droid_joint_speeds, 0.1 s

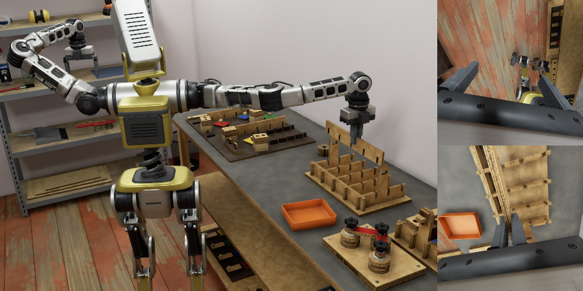R joints 81 135 -79 47 -88 98 -108, -147 -732 1058, 0 0 -100, 36 -93 0, 8. L joints -1 127 27 109 134 -98 32, 318 316 1220, 0 0 -100, 0 -100 0, 110. Torso joints 436. Base. Camera -1603 -287 1713, 91 2 -41, 0 -100 -6

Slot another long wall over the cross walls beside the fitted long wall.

[0.58, 0.03, -0.46, 0.09, -0.26, -0.31, 0.02, 1.00, 0.01, -0.02, -0.01, 0.01, -0.01, 0.00, 0.00, 0.00, 0.003, 0.000, 0.000, 0.00]
